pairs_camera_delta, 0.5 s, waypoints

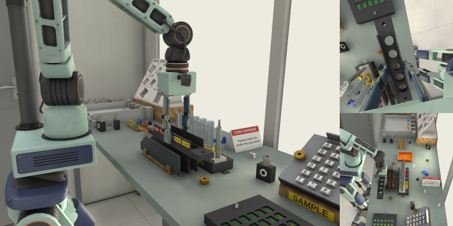R 20 62 788, 0 98 22, -86 11 -49, 47. Base. Camera 383, 0 -98 -21

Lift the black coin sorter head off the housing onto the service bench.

position x=-18 y=+75 z=-30 rotation rx=-0.4 ry=+0.1 rz=+0.1 grip=-10 | base forward=+0 left=+0 turn_left=+0.0
